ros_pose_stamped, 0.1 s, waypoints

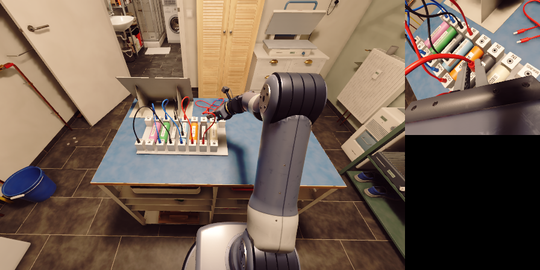R 632 126 171, 36 67 -65, 84 -54 -10, 12. Base. Camera 21 155 692, 68 1 -74, 2 -100 0
pose: {position: {x: 0.6325, y: 0.1263, z: 0.1712}, orientation: {x: -0.808, y: -0.417, z: -0.343, w: 0.237}}
gripper: {position: 0.0123}
base: {forward: 0.0000, left: 0.0000, turn_left: 0.000}

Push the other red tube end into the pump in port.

pose: {position: {x: 0.6519, y: 0.1563, z: 0.1592}, orientation: {x: -0.743, y: -0.505, z: -0.350, w: 0.268}}
gripper: {position: 0.0000}
base: {forward: 0.0000, left: 0.0002, turn_left: 0.000}
